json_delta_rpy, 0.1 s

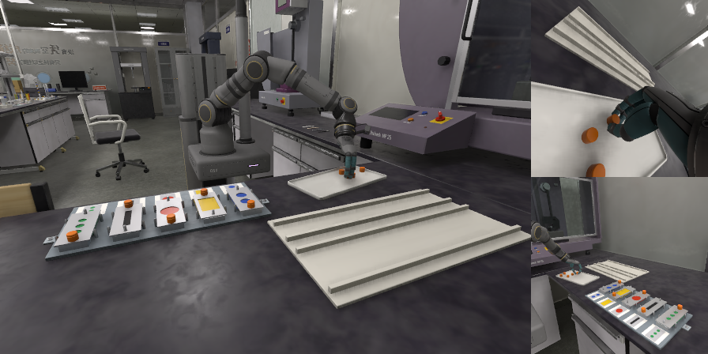R 504 307 827, 6 -4 -100, 86 -50 7, 9, tips 12 28 104, 18 52 105, 4 48 104. Base. Camera 1146 -219 1112, -87 34 -35, 37 93 -1

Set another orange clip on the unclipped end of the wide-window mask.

{"arm": {"position": {"x": 3.9, "y": -17.8, "z": 12.4}, "rotation": {"roll": 0.3, "pitch": 0.4, "yaw": -1.0}, "grip": 0.00, "thumb": {"thumb_x": 0.6, "thumb_y": -2.1, "thumb_z": 1.7}, "index": {"index_x": 0.7, "index_y": 1.1, "index_z": 0.9}}}
